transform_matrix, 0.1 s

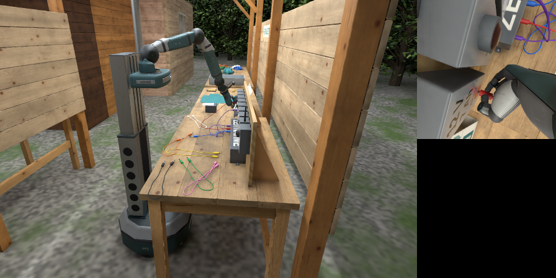R 593 390 1010, 51 75 -42, 1 -49 -87, 1, tips 18 36 106, 18 59 108, 6 45 63. Base. Camera 552 -1512 1509, -8 92 -39, 100 9 1
matrix: 0.857 0.007 0.515 0.593 -0.444 -0.495 0.747 0.390 0.260 -0.869 -0.421 1.010; gripper: 0.001; thumb: 0.018 0.036 0.106; index: 0.018 0.059 0.108; middle: 0.006 0.045 0.063
base: 0.000 0.000 0.000

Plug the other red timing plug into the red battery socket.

matrix: 0.858 -0.001 0.514 0.596 -0.447 -0.496 0.744 0.391 0.254 -0.868 -0.426 1.012; gripper: 0.000; thumb: 0.022 0.059 0.090; index: 0.023 0.036 0.091; middle: 0.006 0.045 0.062
